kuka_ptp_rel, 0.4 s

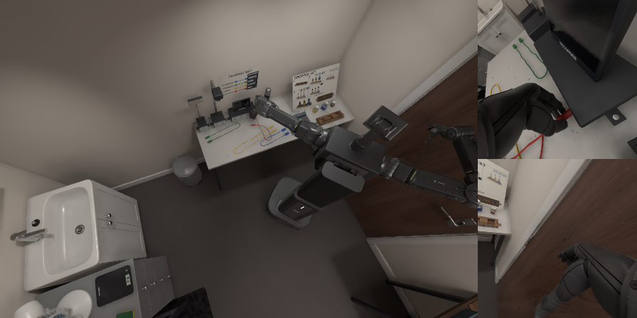R joints 30 117 -13 126 102 -59 32, 398 -365 1265, 0 0 -100, 100 0 0, 81, tips 13 -10 103, 18 89 104, 3 90 105, -11 90 102, -24 88 86. L joints 67 83 -114 69 88 -56 138, 306 650 864, 31 -16 -94, 76 -55 34, 8, tips 12 -28 105, 20 -48 106, 5 -49 105, -9 -34 55, -18 -32 50. Torso joints 832. Base. Camera -614 302 2239, 35 18 -92, 48 -88 1

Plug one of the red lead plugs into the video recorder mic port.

R: PTP_REL {A1 0.41, A2 0.10, A3 -0.28, A4 0.16, A5 0.09, A6 0.00, A7 -0.03}
L: PTP_REL {A1 0.01, A2 0.17, A3 0.00, A4 0.19, A5 -0.08, A6 0.06, A7 0.04}
L: GRIP(0.0)
L: SET_thumb({thumb_x 3.8, thumb_y -19.7, thumb_z -13.0})
L: SET_index({index_x -1.8, index_y 11.5, index_z -5.8})
L: SET_middle({middle_x -0.8, middle_y 10.4, middle_z -5.9})
L: SET_ring({ring_x 0.1, ring_y 0.0, ring_z -3.4})
L: SET_little({little_x 0.7, little_y -1.0, little_z -3.5})
